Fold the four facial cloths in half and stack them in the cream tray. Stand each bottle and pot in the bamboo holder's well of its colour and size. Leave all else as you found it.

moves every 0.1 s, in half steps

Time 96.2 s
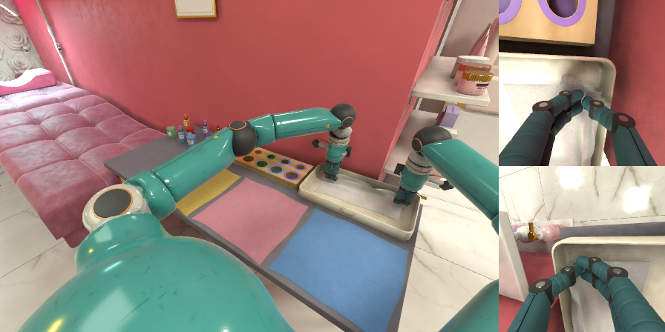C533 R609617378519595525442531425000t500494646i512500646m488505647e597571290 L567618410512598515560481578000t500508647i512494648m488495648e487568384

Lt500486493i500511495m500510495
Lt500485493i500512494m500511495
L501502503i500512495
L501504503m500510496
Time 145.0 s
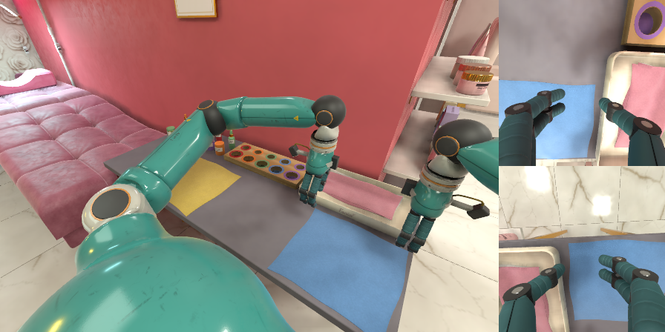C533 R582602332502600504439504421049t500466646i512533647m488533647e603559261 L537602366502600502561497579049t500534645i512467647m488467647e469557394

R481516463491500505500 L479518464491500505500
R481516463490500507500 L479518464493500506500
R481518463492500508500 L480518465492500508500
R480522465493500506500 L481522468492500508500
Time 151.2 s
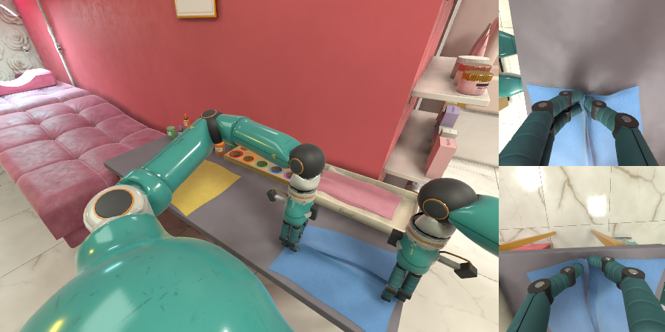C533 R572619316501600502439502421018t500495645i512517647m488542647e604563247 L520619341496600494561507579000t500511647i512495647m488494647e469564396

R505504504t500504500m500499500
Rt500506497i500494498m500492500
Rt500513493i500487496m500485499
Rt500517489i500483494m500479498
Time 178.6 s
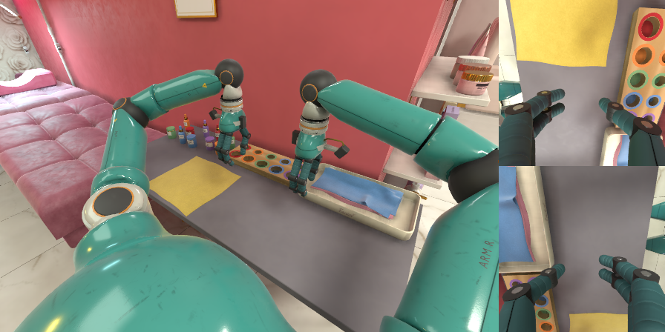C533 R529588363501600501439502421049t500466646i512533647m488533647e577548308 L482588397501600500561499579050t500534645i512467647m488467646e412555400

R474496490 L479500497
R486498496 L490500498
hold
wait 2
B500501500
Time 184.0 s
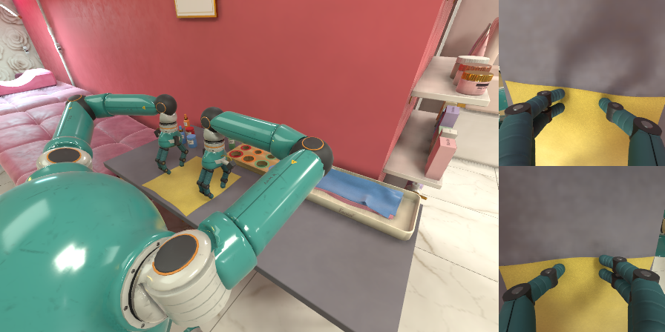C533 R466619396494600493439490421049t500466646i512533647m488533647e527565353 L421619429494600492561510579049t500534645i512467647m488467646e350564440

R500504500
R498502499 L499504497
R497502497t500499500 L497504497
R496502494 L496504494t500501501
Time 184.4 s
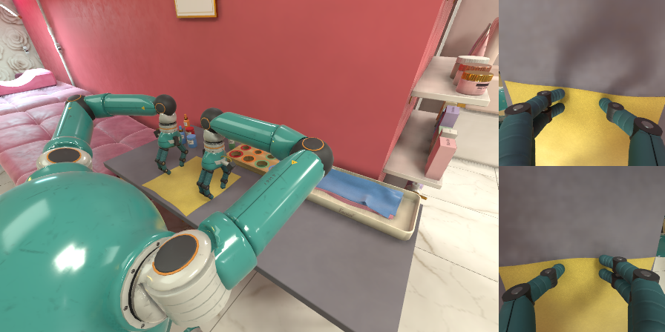C533 R465619395494600493439491421050t500465646i512533647m488533647e527565353 L421619429494600493561509579050t500534645i512467647m488467646e349564439

R494502493 L493504490
R493502490 L492506488
R491502490t500502500 L492506488t500498500
R491502490t500503500 L490506487t500495500
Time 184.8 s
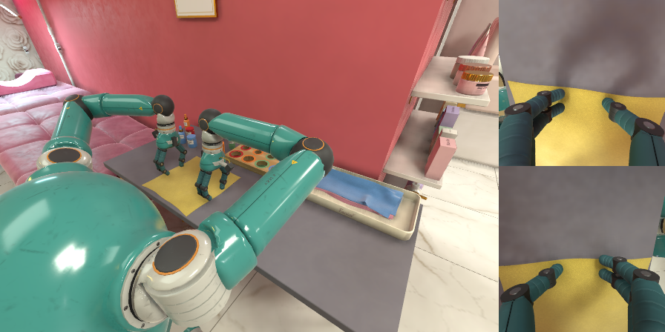C533 R464619394494600493439491421052t500463646i512533647m488533647e527565353 L420619428495600493561508579055t500539646i512467647m488467646e348564439

R491502490t500504500 L490506487
R492502488497500501500 L489506486t500493499
R492502488t500505499e501494498 L489506486t500492499
R492502488 L490506487t500492499
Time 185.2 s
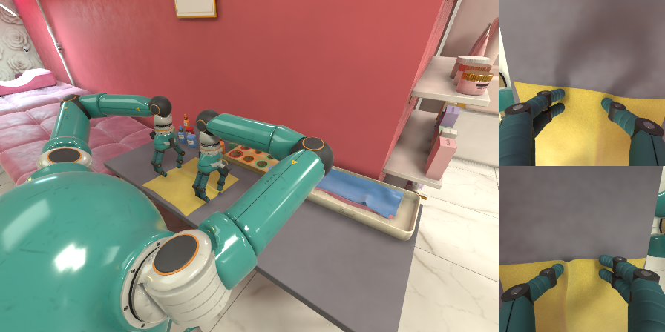C533 R463619392494600493439491421051t500464646i512533647m488533647e527564353 L418619426495600493561508579053t500538646i512467647m488467646e347563438

R491502490 L492504488t500492499
R494500493 L493504490
R495500496 L494504493
Rt500501500
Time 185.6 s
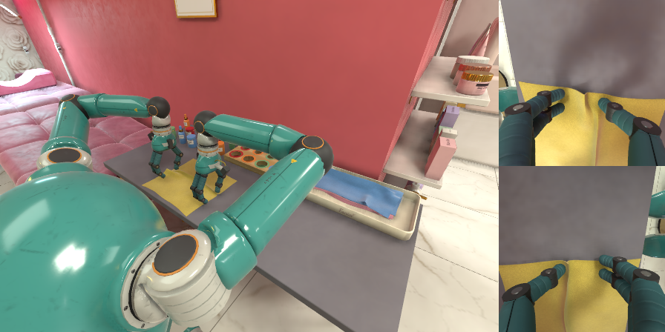C533 R461619390494600492439490421048t500468645i512533647m488533647e527564353 L417619424494600493561509579048t500533645i512467647m488467646e346563438

hold
Lt500497500
Rt500500501
Rt500504501i500496500m500495500 Lt500494500i500504500m500504500
R501502503501500498500i500495500 L500504500t500495500i500505500m500505500
R502504505503500499500t500505500i500495500m500495500 L499504502500500500500i500505500
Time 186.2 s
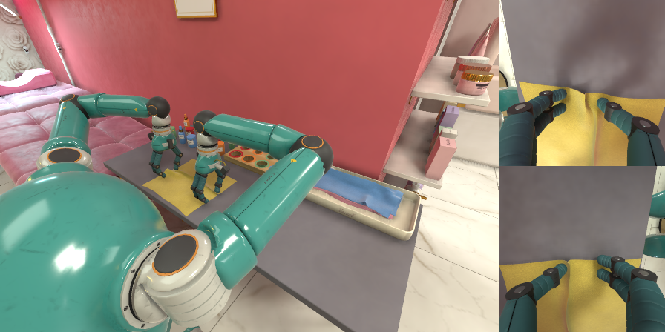C533 R462619391494600493439491421042t500470646i512529647m488529647e527564353 L417619424494600493561509579043t500531645i512471647m488470646e346563438

R502504505503500499500t500506500i500495500m500494500 L501504503501500498500t500495500i500505500m500505500
R502504505503500499500t500506500i500495500m500494500 L501504503t500495500i500505500m500505500
R502504505503500497500t500506500i500495500m500495500 L503504503501500498500t500495500i500505500m500505500
R503504503t500506500i500495500m500494500 L503504503503500499500t500495500i500505500m500505500
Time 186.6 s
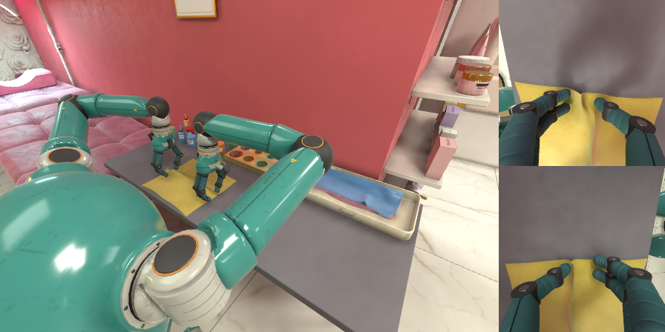C533 R462619392496600496439494421030t500476646i512524647m488523647e527563353 L418620425497600495561506579033t500526645i512476647m488476646e345563437

R503504503501500498500t500506500i500495500m500494500 L503504503t500495500i500505500m500504500
R503504503501500498500t500506500i500495500m500494500 L501504503500500500500t500495500i500505500m500505500
R500504500t500506500i500495500m500494500 L499504502500500500500t500495500i500505500m500504500
R497504497t500506500i500495500m500494500 L497504497t500495500i500505500m500504500
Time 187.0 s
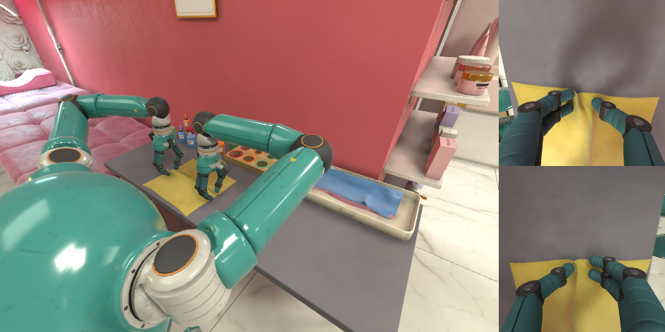C533 R463619392497600497439496421019t500480646i512518647m488516647e527563353 L418620426497600496561505579024t500523646i512482647m488481646e345563437

R495504496t500507499i500495500m500494500 L495504496t500495500i500505500m500504500
R495504496t500508499i500495500m500494500 L493504495t500494500i500505500m500504500
R496504494497500503500t500507499i500495500m500494500 L494506493497500503500t500494499i500506499m500504500
R496504494t500507499i500495500m500494499 L494506493t500493499i500506500m500504500
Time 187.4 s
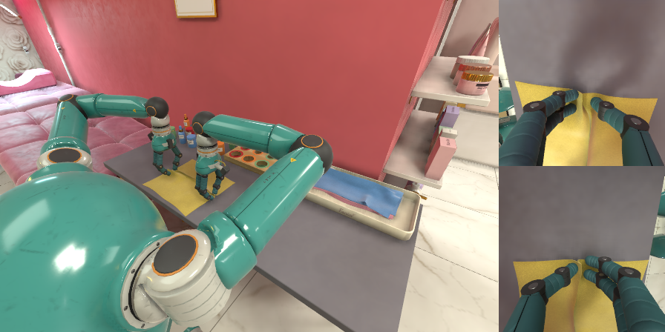C533 R462619392497600496439495421008t500486646i512513647m488510647e527563353 L418619425497600496561505579018t500521646i512487647m488485646e345563437

R495504496t500506499i500495500m500494499 Lt500493499i500505500m500504500
R495504496t500506500i500495500m500494500 L494506493497500503500i500505500m500505500
R496504494t500506500i500495500 L494506493t500493499i500505500m500505500
R496504494t500501499i500495500m500495500 L494506493i500505500m500505500
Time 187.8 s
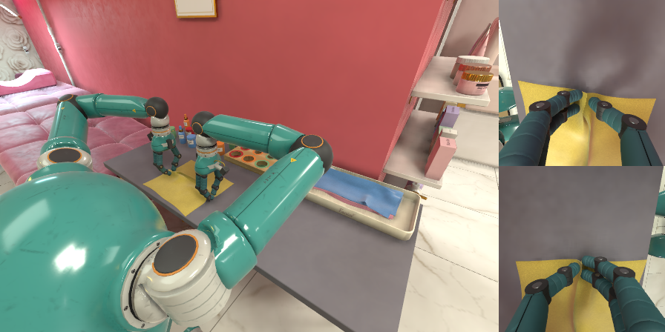C533 R462619391496600496439495421000t500489647i512508647m488505648e527563353 L417619425497600495561506579009t500518646i512493647m488491647e345563437

R494506493i500494499 L492506492t500493499i500506500m500505500
R494506493i500493500 L492506492t500493499i500506499m500505500
R496506494t500509497i500496498m500495497 L494506493t500498499m500505500
R496506494t500517493i500492495m500490494 L494508493m500505500
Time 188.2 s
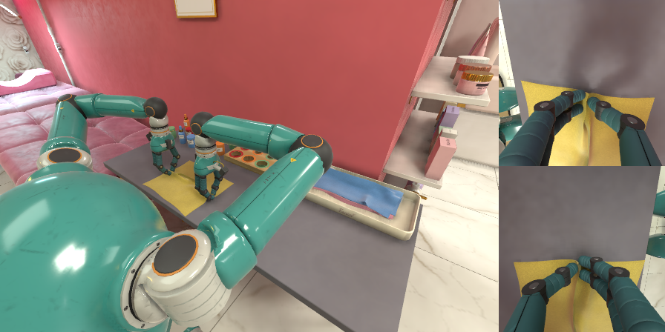C533 R461619390496600496439495421000t500487646i512503647m488502647e527563353 L416619424497600495561506579004t500518646i512498647m488496647e344563437

Rt500525489i500487492m500485492 Lt500493498i500504499m500503499
Rt500525488i500485492m500483491 Lt500484495i500509496m500507496
Rt500524488i500486492 Lt500476490i500514492m500513492
Lt500476488i500516491m500514492
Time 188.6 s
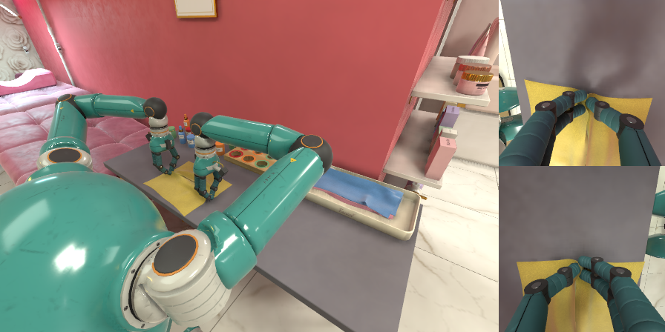C533 R461620390496600496439495421000t500490646i512503646m488502647e527563353 L416619423497600495561506579000t500514645i512500646m488499645e344563437

hold
hold
Lt500479490
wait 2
R499498497t500520490i500488494m500484492 L498500499t500481491i500513493m500511494e500506500
R501492498500500500500t500519491i500489495m500486493 L498494499500500500500t500483492i500512494m500509495e498506499
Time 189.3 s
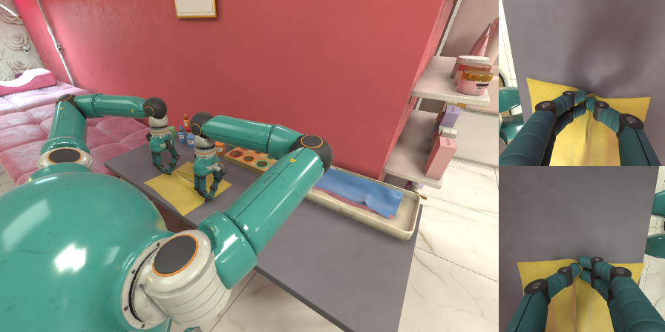C533 R461619390496600496439494421000t500490646i512503646m488503647e527564353 L416619423496600494561507579000t500513645i512500646m488499645e344563437

R502482501501500498500t500518491i500490495 L499484502503500499500t500484493i500511494m500508496
R504470502503500497500t500517492i500491495m500487494 L501474503t500486494i500510495
R502466501503500497500t500516492 L501466503503500497500m500507497
R504462502504500495500t500516493i500491496m500488494 L501460503504500495500t500487494
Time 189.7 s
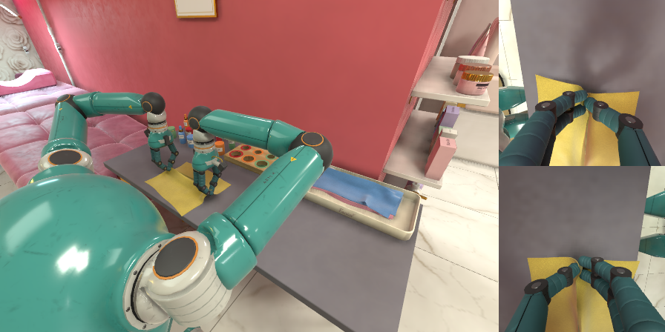C533 R461614390497600498439497421000t500490646i512503646m488503647e526561353 L416614423498600496561504579000t500512645i512500646m488499645e344563436

R503456503504500495500i500492496 L501454503506500496500
R503450503504500495500t500515493 L501448503506500496500t500488495i500509496
R505446504506500496500 L503446503506500496500m500507497
R505444504507500494500e491458490 L502444505506500496500
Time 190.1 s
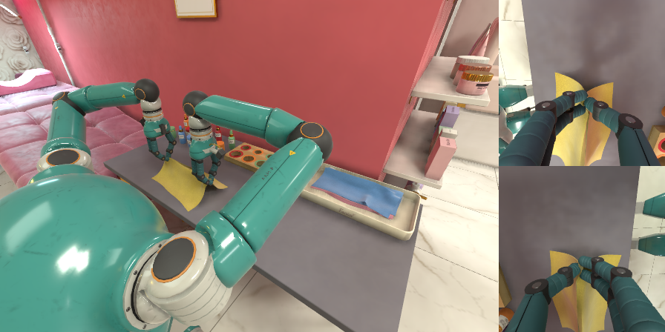C533 R462603391500600502439502421000t500490646i512503646m488503647e525555352 L417603424501600501561499579000t500512645i512500646m488499645e344560436

R505444504507500494500 L505442504506500496500
R505444502507500494500 L505442502506500496500
R513446501507500494500m500488494 L511446500507500494500
R521448498507500494500 L519448497507500494500
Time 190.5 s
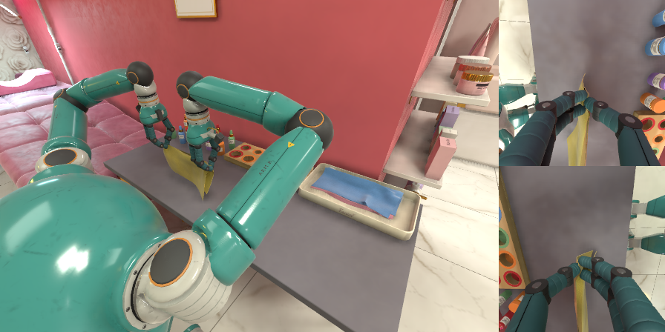C533 R463591392505600507439508421000t500490646i512503646m488503647e523547349 L418591425505600506561493579000t500512645i512500646m488499645e346557436

R530454496506500496500 L528454495506500496500
R541462492504502495500 L539462491506500496500
R549474489505502493500 L549474489506500496500e551484514
R552484486507500494500 L552484486506500496500
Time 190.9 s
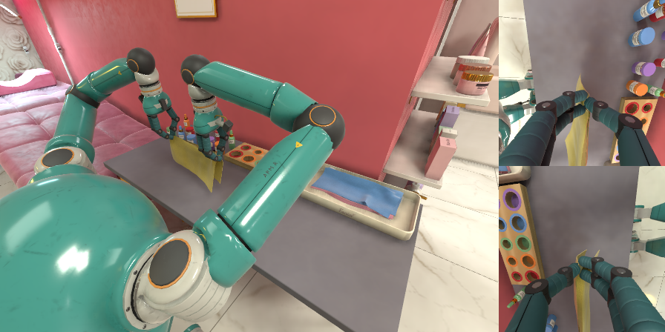C533 R470583391508599511439513422000t500490646i512503646m488503647e527544344 L425583424508599510561487578000t500512645i512500646m488499645e357554439

R552492486507500494500e535498456 L553494484507500494500
R555498485507500494500 L556500483507500494500
R555502485507500494500 L554502482507500494500e549482502
R557502484506500496500 L556502483507500494500e545476498
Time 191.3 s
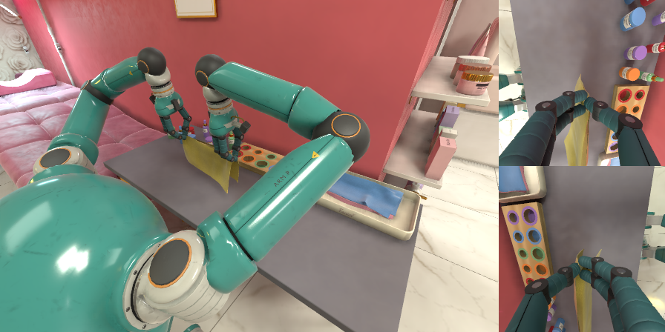C533 R483582387512598517440521423000t500490646i512503646m488503647e534545334 L438582420512598515560481577000t500512645i512500646m488499645e368551441

R556500483504500495500 L556500483505500493500
R556500483505500493500 L556500483505500493500
R555502485507500494500 L554502482507498494500
R555502485507500494500 L554502482506500496500
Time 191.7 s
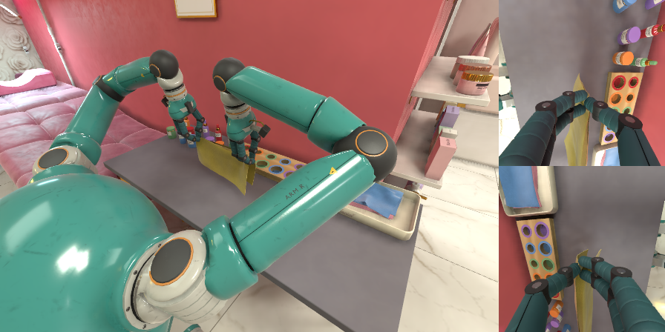C533 R496582384515597521441526424000t500490646i512503646m488503647e541547325 L450582416516597520559475577000t500512645i512500646m488499645e380549440

R555500485 L556502483503500497500
R555500485 L556502483
R555500485e517506451 L553502484
R552500486 L550500485
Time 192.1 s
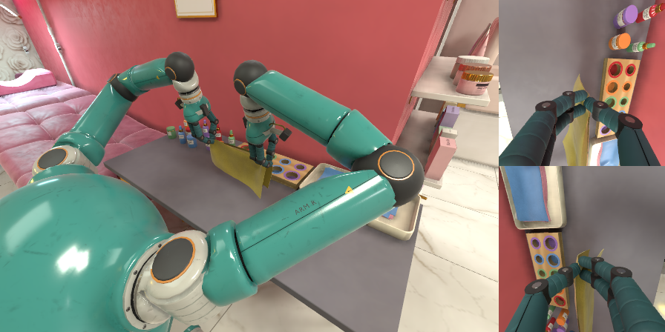C533 R508582381517596523441528424000t500490646i512503646m488503647e545550315 L462582412516596521559473576000t500512645i512500646m488499645e392548439

R545500487 L545500487
R540500489 L541500487
R535500491 L535502489
R527500492 L527502492
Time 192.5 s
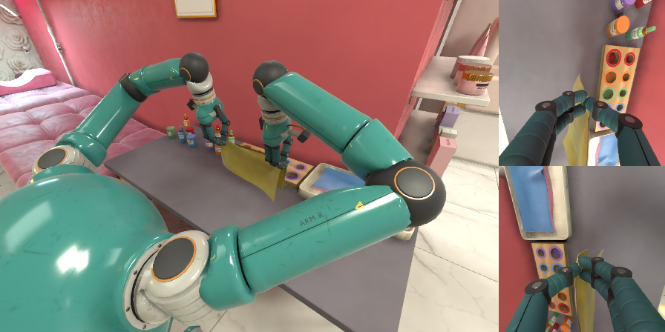C533 R517582378517596523441528424000t500490646i512503646m488503647e547551307 L471582410517596521559473576000t500512645i512500646m488499645e401547437

R522500494 L520500494
R515500496 L515500496
R510500498 L508500497
L503500499
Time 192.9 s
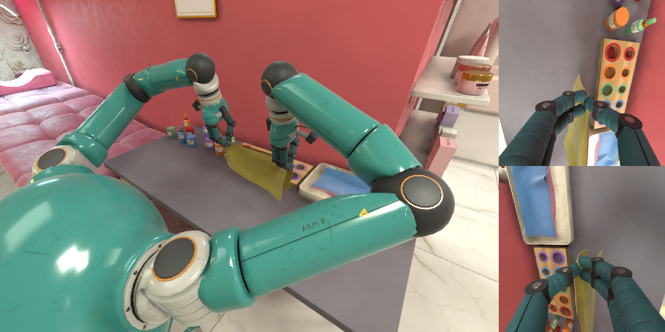C533 R520582377517596523441528424000t500490646i512503646m488503647e548552305 L475582409517596521559473576000t500512645i512500646m488499645e405547435

R500500500
hold
hold
hold
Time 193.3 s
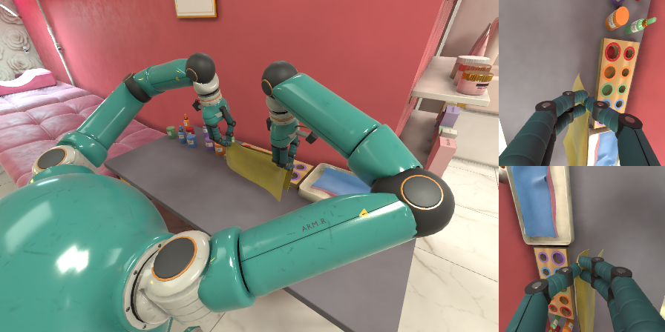C533 R520582377517596523441528424000t500490646i512503646m488503647e548552305 L475582409517596521559473576000t500512645i512500646m488499645e405547435

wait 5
B500497500
B500493500
B500489500
B500485500
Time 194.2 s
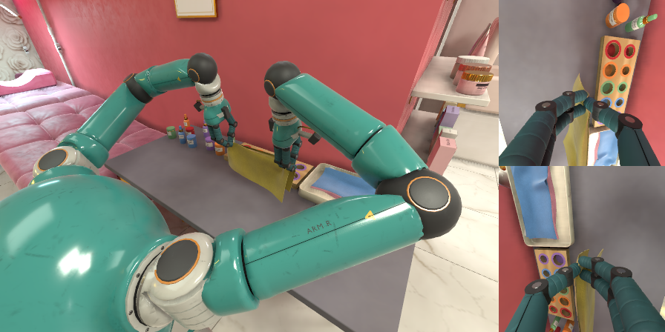C533 R522582376517596523441528424000t500490646i512503646m488503647e550552303 L477582407517596521559473576000t500512645i512500646m488499645e407547434

B500480500
B500476499
B500473499
B499470500
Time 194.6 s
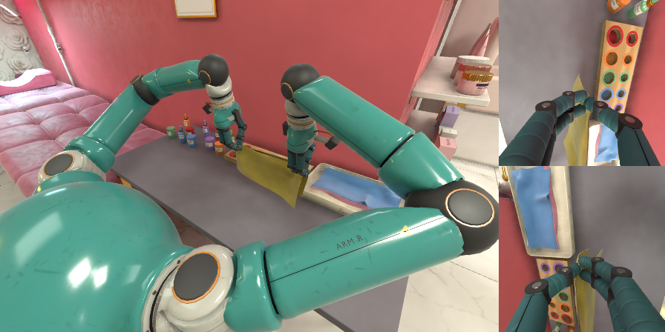C533 R529582370517596522441528424000t500490646i512503646m488503647e558552297 L484582402517596521559473576000t500512645i512500646m488499645e415547428

B499467500
B500465500
B500464499
B500463499
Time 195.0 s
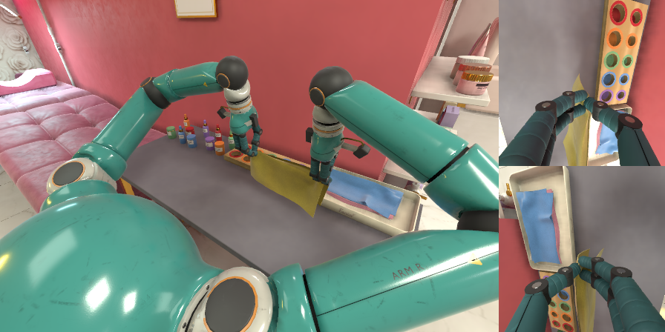C533 R542582360517596522441528424000t500490646i512503646m488503647e569552288 L497582392517596521559473576000t500512645i512500646m488499645e427547419

B500462499
B500462500
B499463500
B499465500
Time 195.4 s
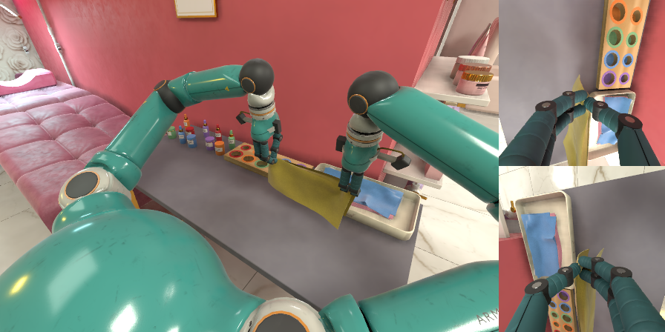C533 R555582350517596522441528424000t500490646i512503646m488503647e582552278 L510582382517596521559473576000t500512645i512500646m488499645e440547409

B500467499
B500469499
B500471500
B500474500
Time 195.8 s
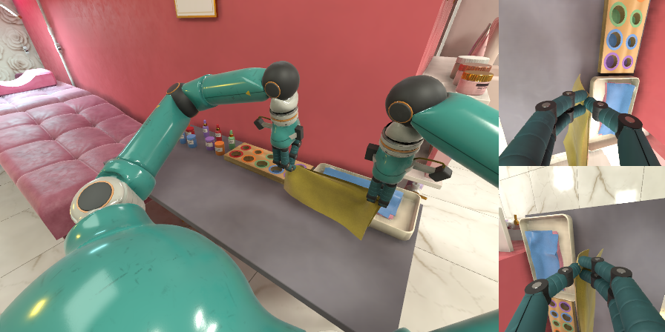C533 R566582341517596522441528424000t500490646i512503646m488503647e593552269 L521582373517596521559473576000t500512645i512500646m488499645e451547400

B500478500
B500482500
B500486500
B500491500
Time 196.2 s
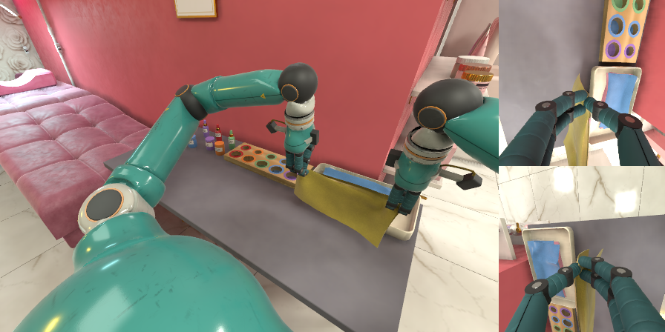C533 R573582336517596523441528424000t500490646i512503646m488503647e600552264 L527582368517596521559473576000t500512645i512500646m488499645e457547395

B500496500
hold
hold
hold
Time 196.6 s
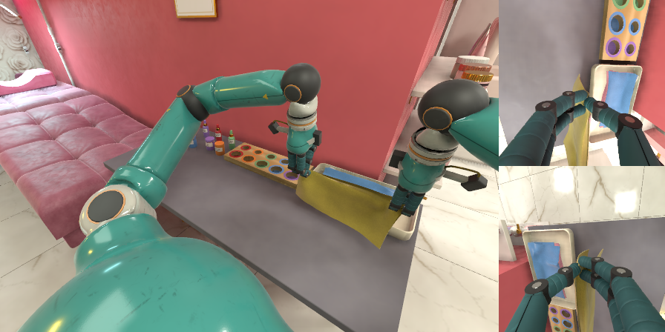C533 R573582336517596522441528424000t500490646i512503646m488503647e601552263 L528582368517596521559473576000t500512645i512500646m488499645e458547395

hold
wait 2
R504506506 L504506506
R510510513 L509512515e496496500
R517516521 L516518523e492490499
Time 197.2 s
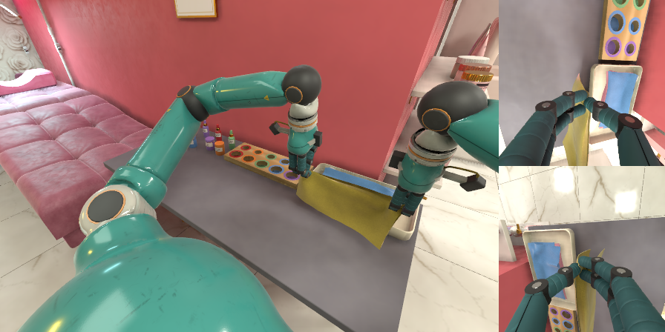C533 R574583337517596522441528425000t500490646i512503646m488503647e601553264 L529584369517596521559473576000t500512645i512500646m488499645e458547395

R520520524 L518520528
R521524527 L521522531
R522522529 L522524534
R522522529 L521524531
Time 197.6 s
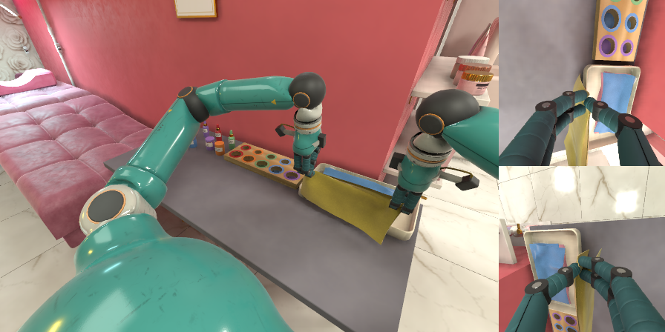C533 R579588343517596522441528424000t500490646i512503646m488503647e601555267 L534588375517596521559473576000t500512645i512500646m488499645e458549395

R522522529 L520522529503500499500
R521520527 L521520527
R519518526503500499500 L519518526
R521514527 L518514528
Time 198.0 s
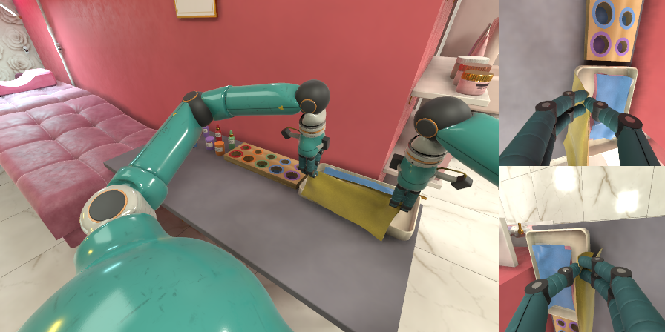C533 R583592349517596523441529424000t500490646i512503646m488503647e601558270 L538593381517596522559472576000t500512645i512500646m488499645e460552396

R521510527 L518512528
R521510527 L520510529
R521510527 L520510529
R521508527 L521508527
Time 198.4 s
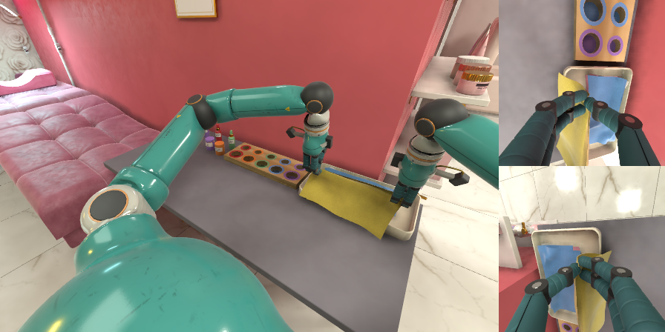C533 R588594355518596523441529425000t500490646i512503646m488503647e601560274 L543595387517596522559472576000t500512645i512500646m488499645e462554396

R521508527e496500514 L521508527503500499500
R521510527 L520510529
R519510526503500499500 L519512526
R519512526 L517512525
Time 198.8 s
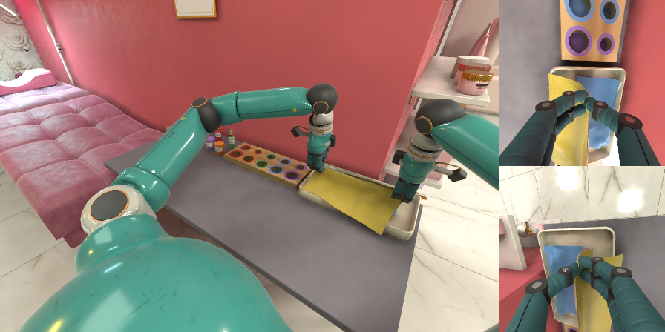C533 R592596361518596524441529425000t500490646i512503646m488503647e600561277 L547597393517596523559471575000t500512645i512500646m488499645e465556395

R520514524 L517514525
R518516523 L517516525501498498500
R518516523501500498500 L518518523
R518518523 L518518523
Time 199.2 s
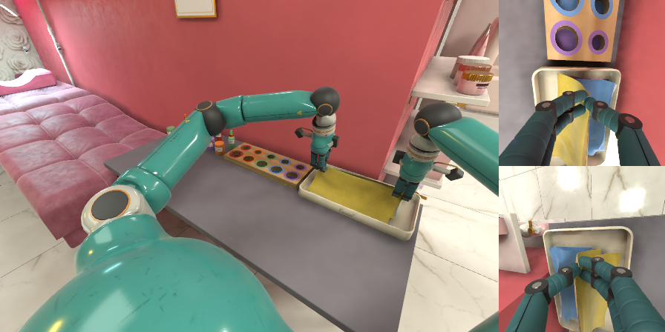C533 R596600366518595524441530425000t500490646i512503646m488503647e599562281 L551601398518596523558471576000t500512645i512500646m488499645e468558395

R516520523 L516520523503500499500
R517522521 L516522523
R515522520 L514522522
R515522520503500499500 L514522522
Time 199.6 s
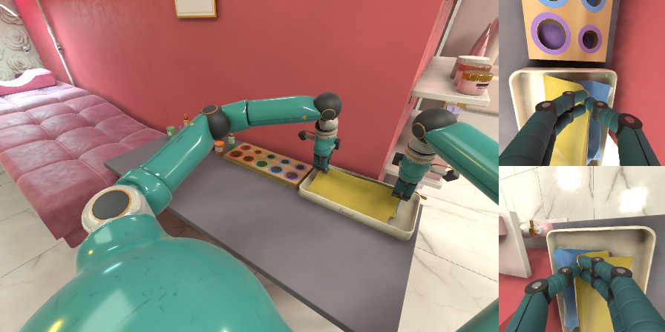C533 R600604371518595524441530425000t500490646i512503646m488503647e599565284 L555605403518595524558470576000t500512645i512500646m488499645e470561394

R515522520 L515520520
R515522520 L513520519
R513520519 L512520518
R514516517 L512518516
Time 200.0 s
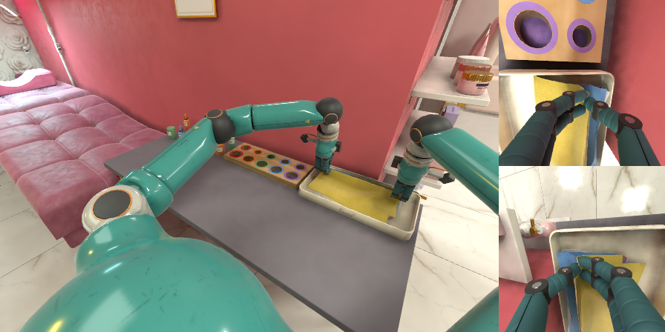C533 R603609374519595525441531425000t500490646i512503646m488503647e598568287 L557609407518595524558470576000t500512645i512500646m488499645e473563393

R513514515 L512516516503500499500
R510514513 L511512516
R510510513 L508510512
R509506510 L507506510
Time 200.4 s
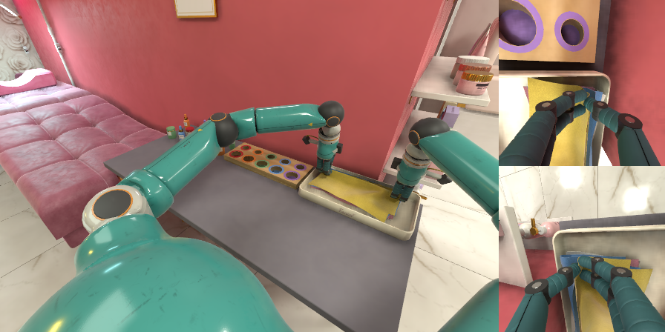C533 R606612378519595525441531425000t500490646i512503646m488503647e597569290 L560613410519595524558469575000t500512645i512500646m488499645e475565392

R506504507 L506506507
hold
hold
hold
Rt500512494i500494497m500491495 L499498502t500490495i500507496m500505497
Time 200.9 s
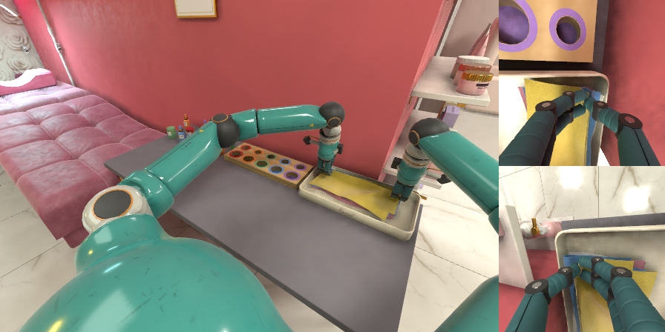C533 R606612379519595525442531425000t500490646i512503646m488503647e597569291 L561613411519595525558469575000t500512645i512500646m488499645e476566392

R500496500t500503497i500503499m500501498 L499496502t500497498i500497499m500495500
R500494500t500493499i500513500m500512499 L500494500t500506500i500485500m500485501
R500494500t500489500i500515501m500515500 L500494500t500509501i500482501m500483502
R500496500t500489501i500514501m500515500 Lt500509501i500484500m500485501
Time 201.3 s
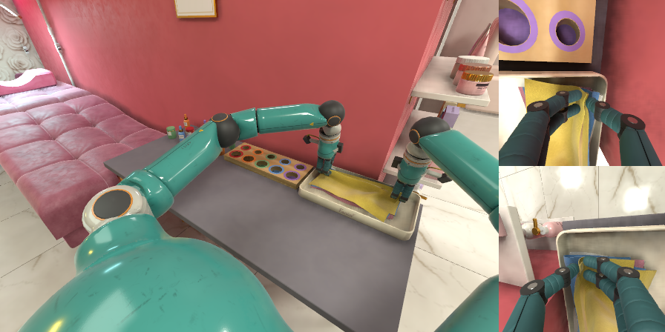C533 R606611379519595525441531425010t500485645i512513646m488512646e596569291 L561612411519595525558469575011t500516645i512489646m488488646e476565392

R500496500t500494501i500507501m500508500 L500496500t500505501i500492501m500493501
R500494500m500503500e499488497 L500494500i500497500m500497500
R500492500e498488499 L500490500
R500492500 L501484498
